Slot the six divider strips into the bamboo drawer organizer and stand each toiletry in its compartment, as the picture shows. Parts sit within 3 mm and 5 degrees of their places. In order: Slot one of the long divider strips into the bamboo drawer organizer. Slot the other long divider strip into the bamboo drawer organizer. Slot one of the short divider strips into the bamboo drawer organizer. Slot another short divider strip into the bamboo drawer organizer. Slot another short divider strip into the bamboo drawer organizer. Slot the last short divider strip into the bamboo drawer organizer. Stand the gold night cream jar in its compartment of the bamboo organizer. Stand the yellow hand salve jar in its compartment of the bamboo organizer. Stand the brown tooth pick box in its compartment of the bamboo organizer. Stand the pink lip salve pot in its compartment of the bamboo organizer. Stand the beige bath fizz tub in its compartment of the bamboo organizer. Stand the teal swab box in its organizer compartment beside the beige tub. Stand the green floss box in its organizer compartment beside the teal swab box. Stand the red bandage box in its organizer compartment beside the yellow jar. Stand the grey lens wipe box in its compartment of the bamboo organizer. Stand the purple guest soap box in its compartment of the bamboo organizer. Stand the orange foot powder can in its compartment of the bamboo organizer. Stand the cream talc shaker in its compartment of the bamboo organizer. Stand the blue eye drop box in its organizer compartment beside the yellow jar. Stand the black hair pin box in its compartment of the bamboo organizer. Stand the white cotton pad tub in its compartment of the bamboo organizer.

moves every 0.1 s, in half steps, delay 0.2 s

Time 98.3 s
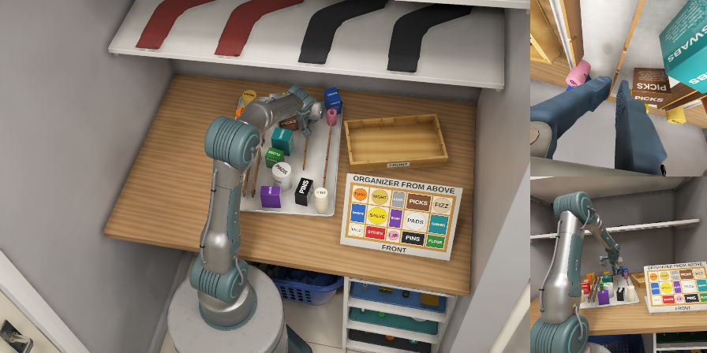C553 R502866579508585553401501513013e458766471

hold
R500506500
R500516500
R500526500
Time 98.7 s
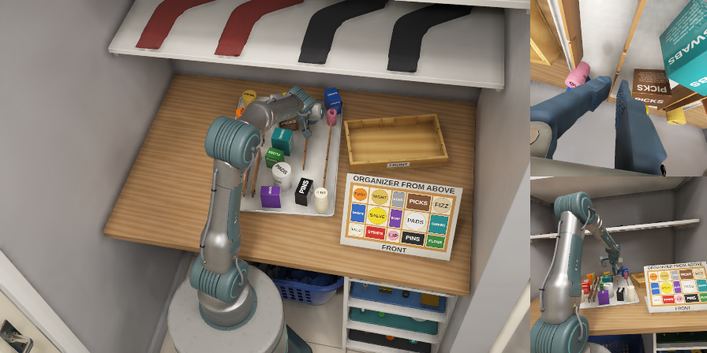C553 R502867579508585553401501513013e458767471

R500528498
R500530498
R500528498
R502520498
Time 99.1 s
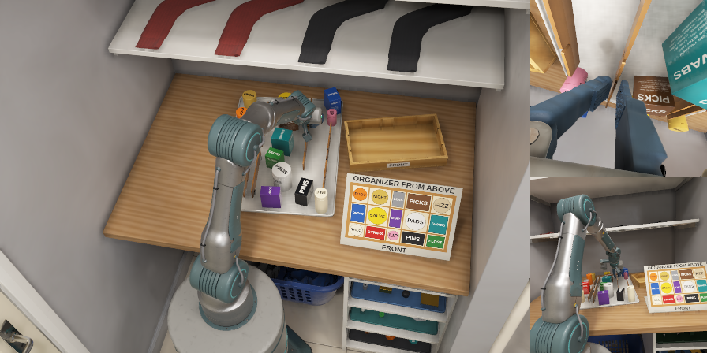C553 R502873579507585553401500513013e459768473

R504510497500500500487
R502502498
hold
hold
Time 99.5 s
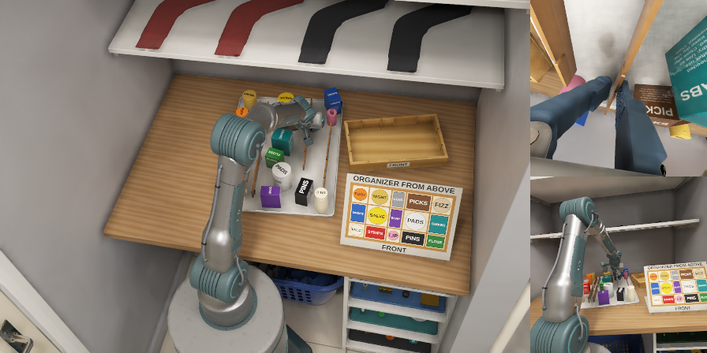C553 R503877579507585553401500513007e461769475

R500494498
R500478498
R500460498
R505446495506502501500
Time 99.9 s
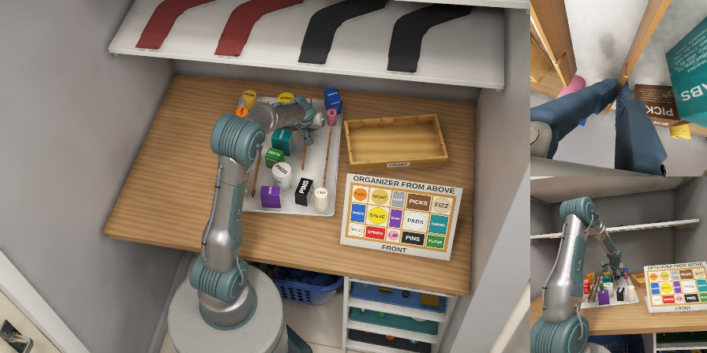C553 R503876579507585553401500513003e461769475

R515442492512504502500
R533438487518510501500
R548438484520518501500
R564450483516530501500
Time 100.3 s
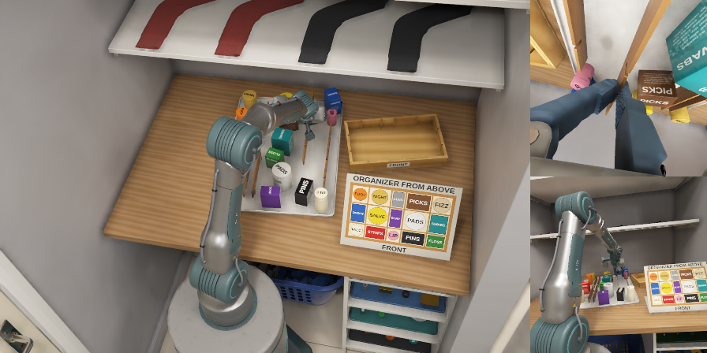C553 R505866578508582557401499515002e459767470

R574464483510538499500
R573478485502538499500
R564486487499536498500
R560494489497534499500
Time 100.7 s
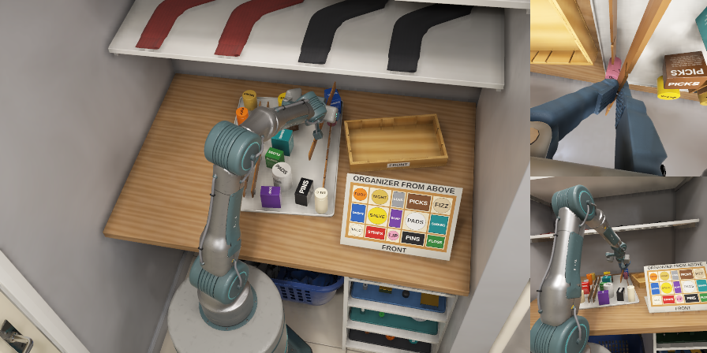C553 R519857575521576562407496536002e459764464

R558496491497534499500
R560500488494534499500
R563500487494538499500
R572504486494544502500
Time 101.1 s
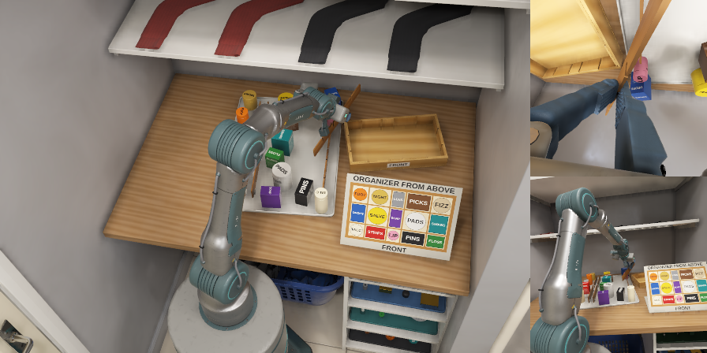C553 R532856573534577554418496557002e461765466

R584508487494550503500
R601512483495558503500
R613514483494566501500
R616516482495568501500
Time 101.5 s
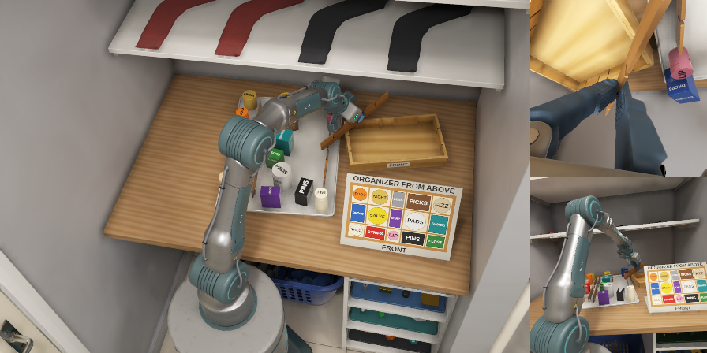C553 R548858570547580537441498581002e466769473

R607516483497566501500
R584512484497552501500
R558508488498538502500
R531508494500522500500
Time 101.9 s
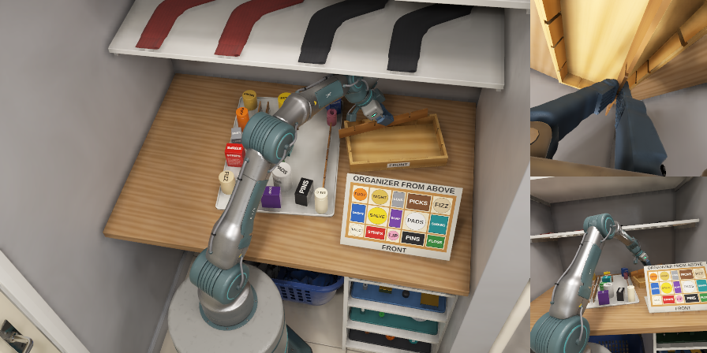C553 R572861567556582510484499599002e478782486

R512512497500510500500
hold
R498500498
hold
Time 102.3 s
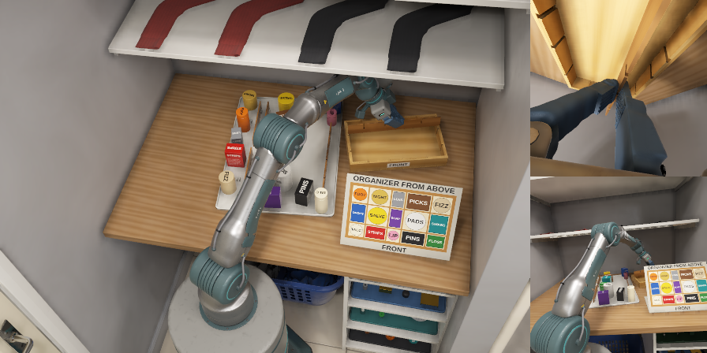C553 R578864566556583501497500600002e484790492

hold
R498500498502500500500
R498502498506498500500
R498504498
R498504498
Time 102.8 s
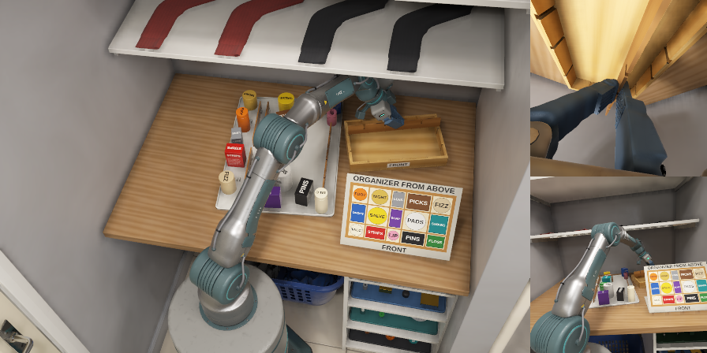C553 R578865566556583502497499600002e484790492

R498508500
R496508500
R494504498500500498500
R492502498500500500500
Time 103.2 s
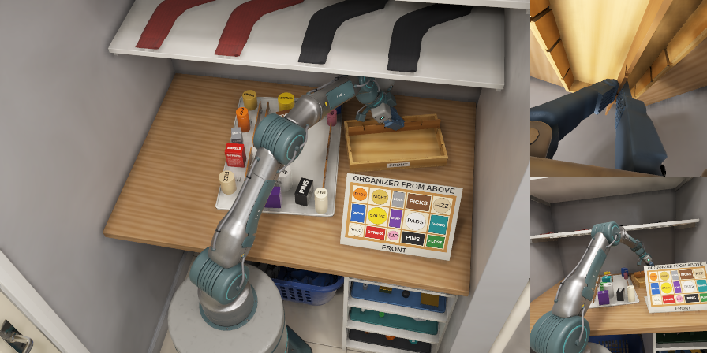C553 R578866566556583504497498600002e484789491

R494504498500500502500
R496508500500500504500
R498510500
R498510498500500502500
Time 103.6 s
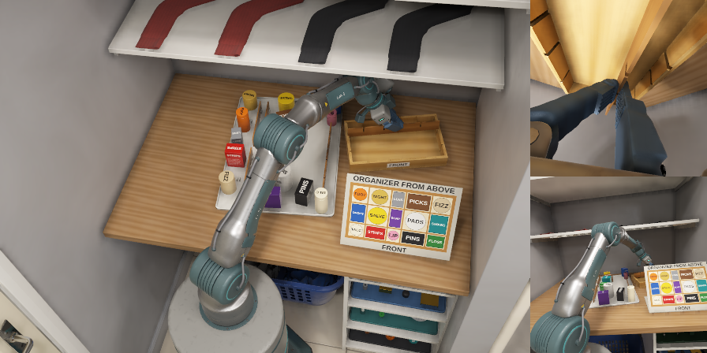C553 R578868566555583504497498600002e484789491

R500508498500500502500
R498508498
R498510498
R498510498
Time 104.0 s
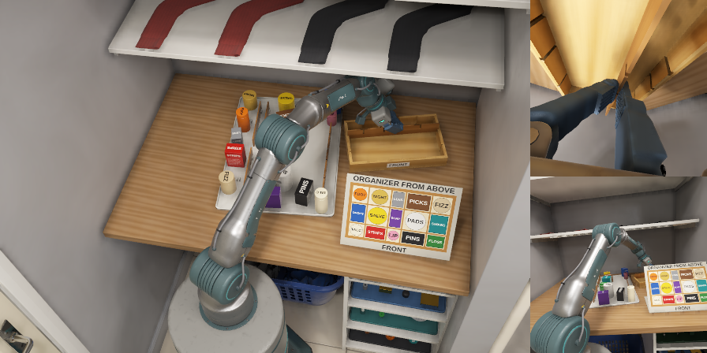C553 R578870566554584504497498600002e485790492

R498508498
R498508498500500502500
R498508498
R500508498
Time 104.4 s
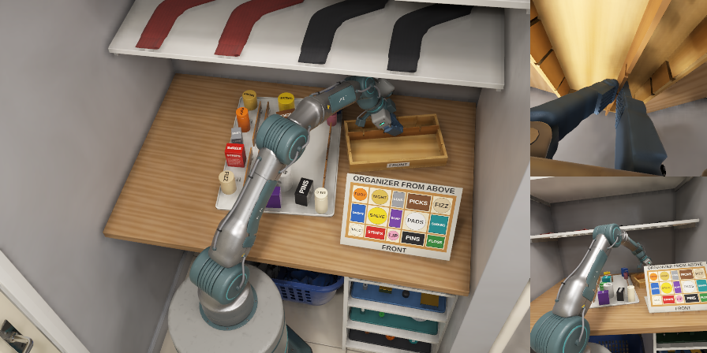C553 R578873566554584504497498600002e486791492

R498508498
R498508498
R498506498
R498504498
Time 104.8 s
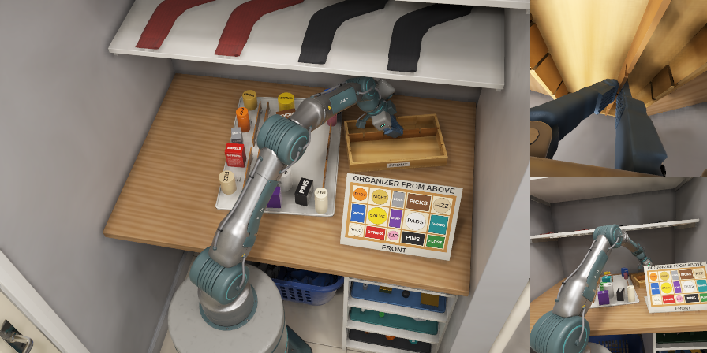C553 R578876566553585504497497600002e486792493

hold
hold
R498496498
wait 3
R498498498500500500510
R498498498500500500506
hold
hold
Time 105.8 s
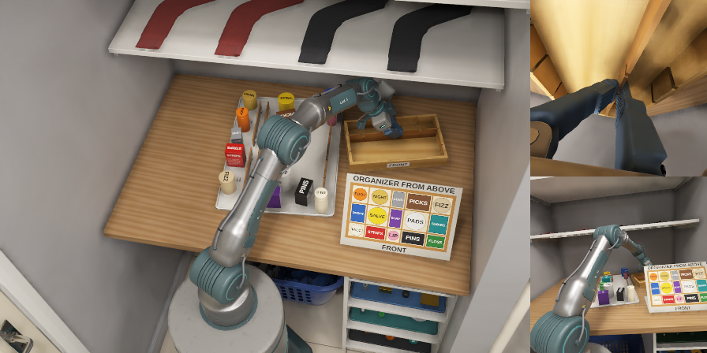C553 R578876566553585504497498600002e486792493

R498496498
R498494500
R498492502
R496480502
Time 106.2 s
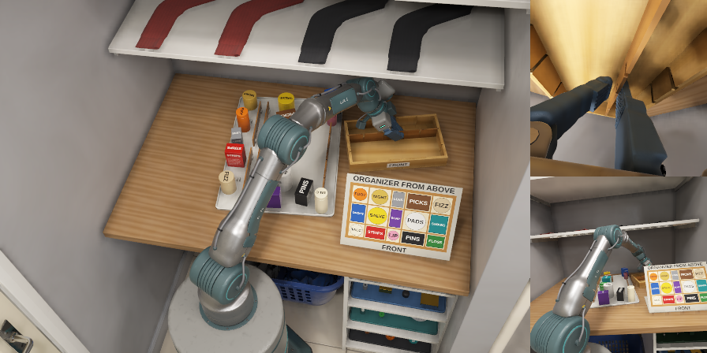C553 R578876566553585504497498600012e486792493

R496468500
R494462498500498500500
R488464498500494500500
R470470496500482504500
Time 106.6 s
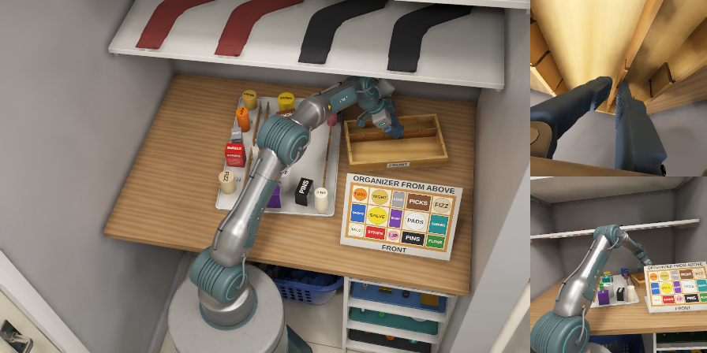C553 R578873566553585504497498600012e486792493

R450478491500470510500
R429480485497456514500
R414484481496446516500
R404486479495440515500
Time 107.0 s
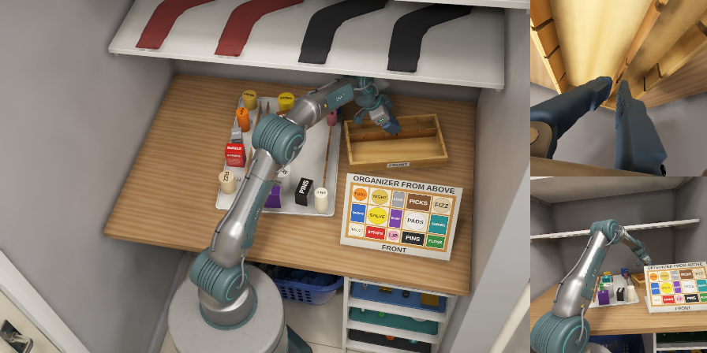C553 R573868566549586510485498599012e483786488

R403490475490438516500
R401492471489436515500
R399494470487434513500
R392494465484430513500
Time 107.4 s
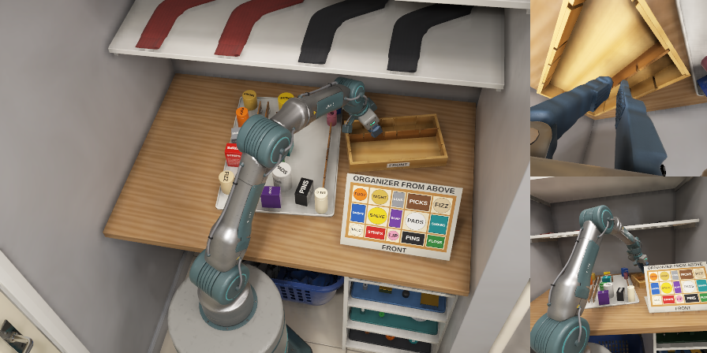C553 R554865561534591523446499584012e475775478

R386496463481426512500
R394496464483432510500
R407498469483442507500
R432502476485456506500
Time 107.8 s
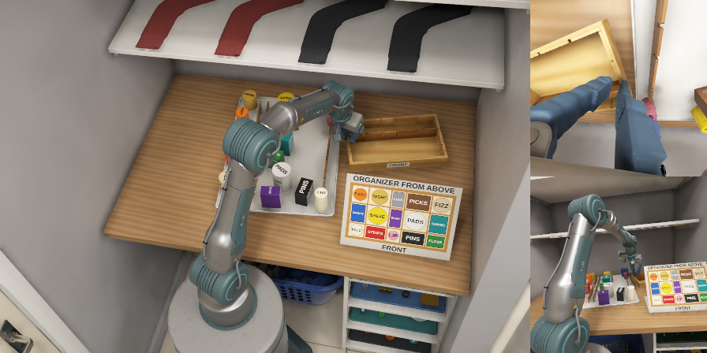C553 R533865555515596525413501549012e468769470

R454506484489470505500
R477512491495486503500
R491520495
R497516496498498500500
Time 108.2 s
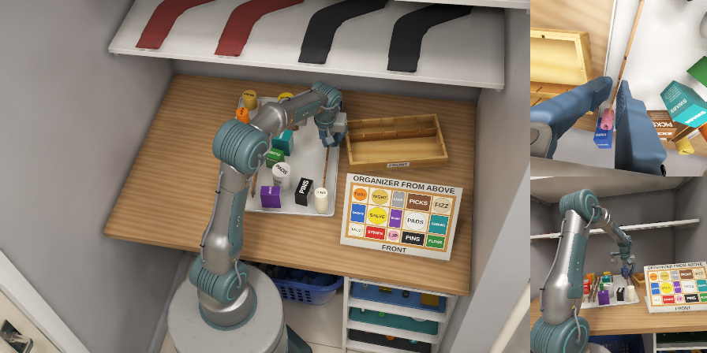C553 R518865550504598518402501517012e463766467

hold
R498496498500500500500
hold
R498498498
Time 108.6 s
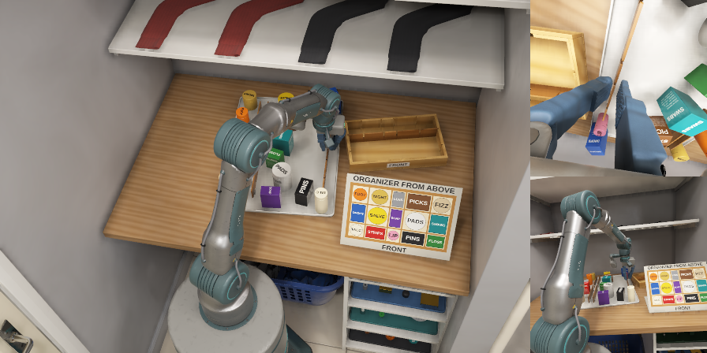C553 R517869550503598517401500515012e464767468

R498506498
R500514500
R500522500
R500528500
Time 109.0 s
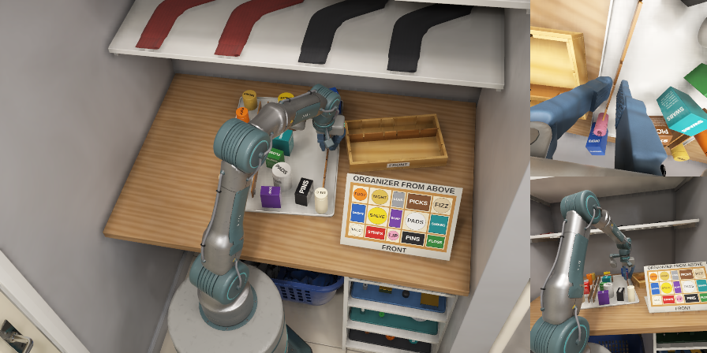C553 R517869549503598517401500515012e464767468

R498530498
R498528498
R500520498
R502512498500500500488
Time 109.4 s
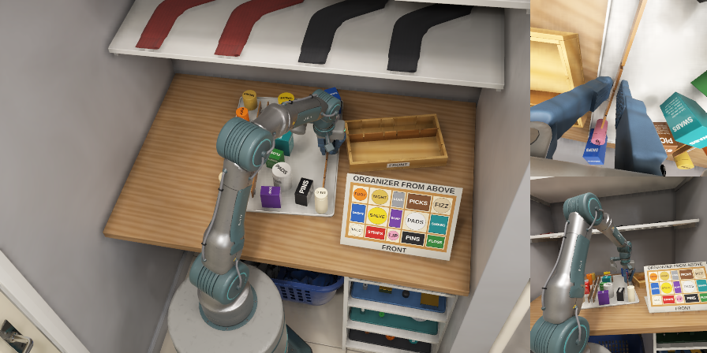C553 R517875550503598517401500515012e465768470

R502504498
hold
hold
hold
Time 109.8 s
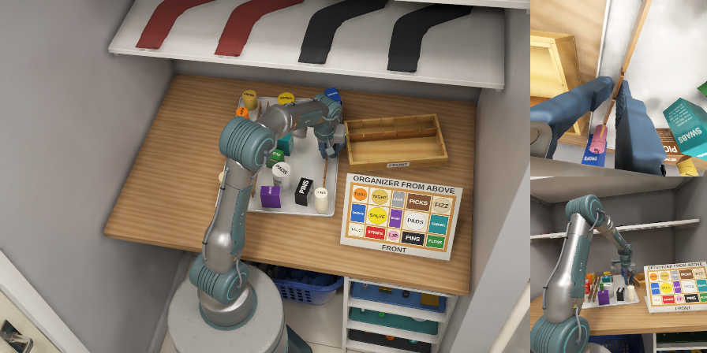C553 R518879550503599517401500515009e466769471

hold
R500494498
R500480498
R500462498
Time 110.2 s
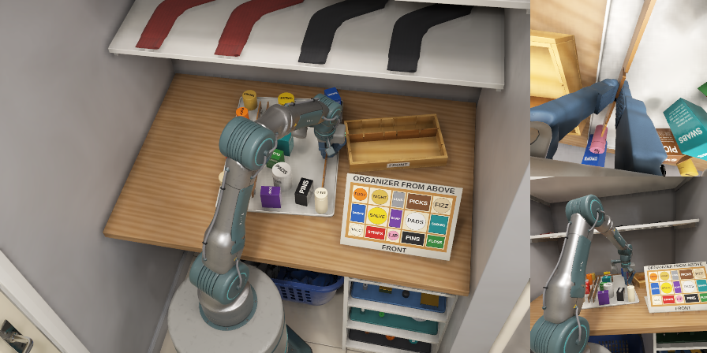C553 R518879550503599517401500515003e466769472

R504456497500494498500
R510462499500486498500
R528468498498468498500
R548468495496450498500
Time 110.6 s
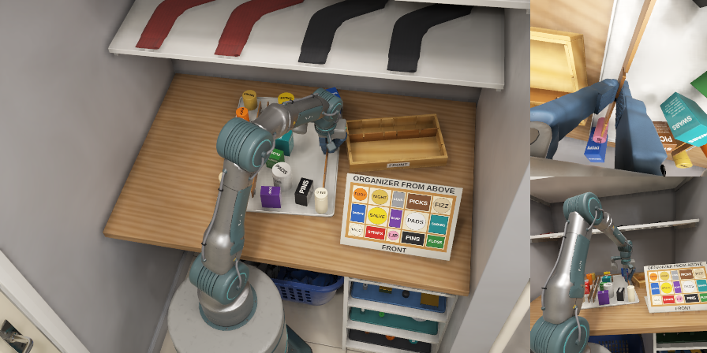C553 R518872549503598517401501512003e465768470

R564474494498436498500
R571480493500428498500
R575486495501424496500
R578490495502422494500
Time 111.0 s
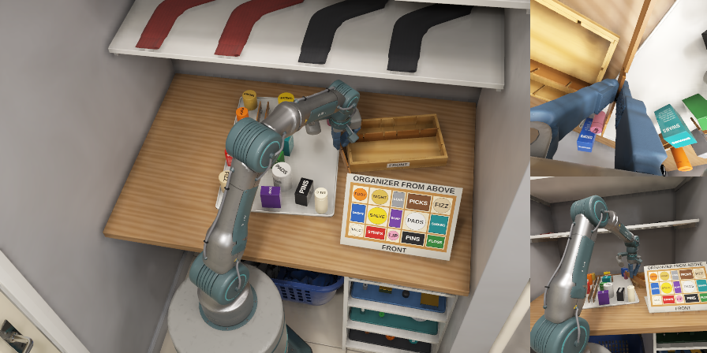C553 R529866549498599516403502475003e470770471

R579494496503422495500
R578498498505420496500
R576500499504420499500
R574502499502422503500
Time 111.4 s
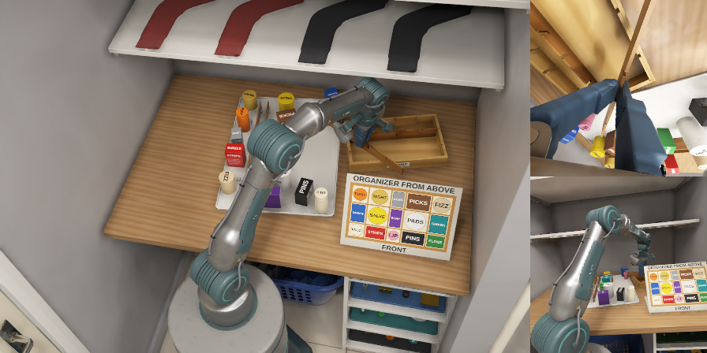C553 R546865548492599514432505427003e482777475

R565500499500432504500
R552496497498442505500
R537490499495452503500
R528492498492462503500
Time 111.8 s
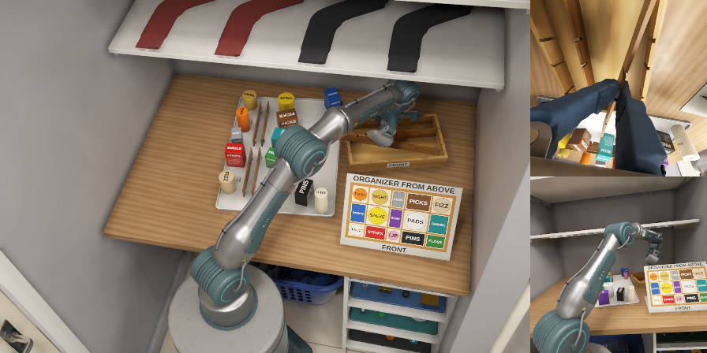C553 R561866548483598508478504403003e497792482

R516500499494476502500
R506506498498488502500
R498504498500496500500
hold
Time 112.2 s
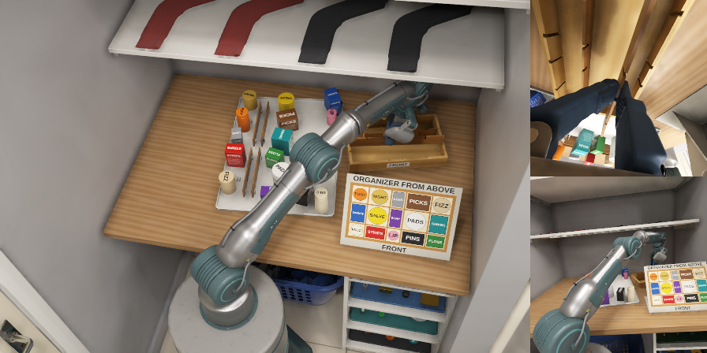C553 R567865548479598500502500400003e506807488

hold
hold
hold
R496502498498500500500
R496504498496500498500
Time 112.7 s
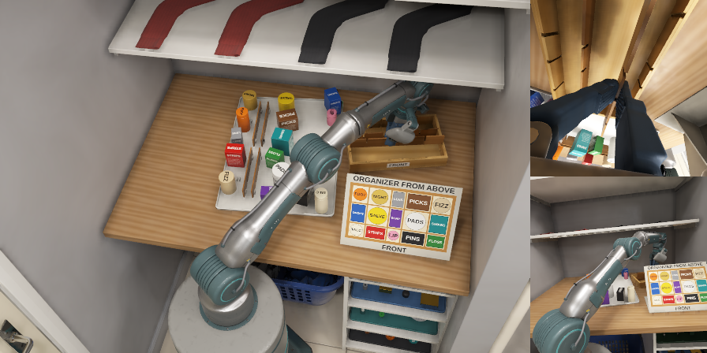C553 R567866548479598500503500400003e506808488

R496508500
R496508498
R498508496
R500504498
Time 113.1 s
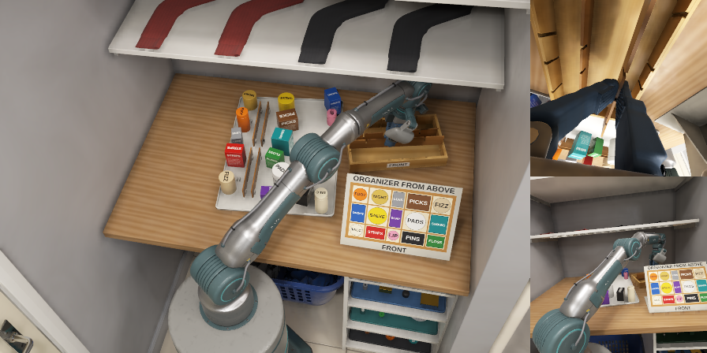C553 R567867548480598498503498400003e506808489

R502504498
R502506498500500498500
R500506498500500496500
R498508498
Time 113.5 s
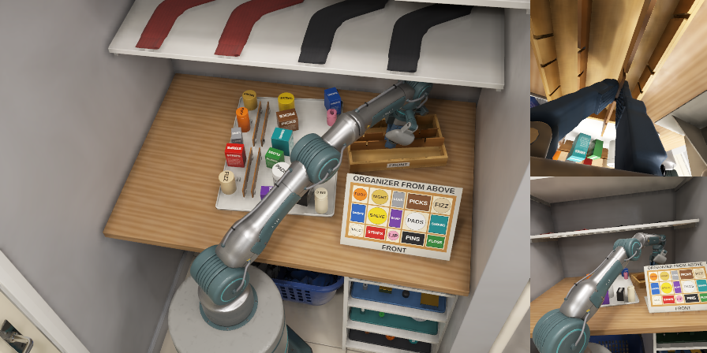C553 R567869548480598498503498400003e506809489

R496512498500500496500
R496510500
R496506500
R496508500
